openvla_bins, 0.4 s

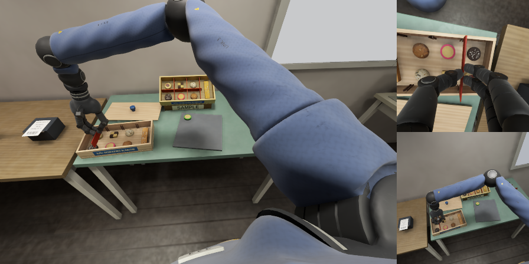R -486 -10 750, -9 74 66, -98 5 -18, 0, tips 0 -10 177, 15 10 178, -15 9 178. Base. Camera 631, 0 -69 -72

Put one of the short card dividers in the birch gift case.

128 132 133 133 128 128 0 128 128 128 128 128 128 128 128 128 128 128 128
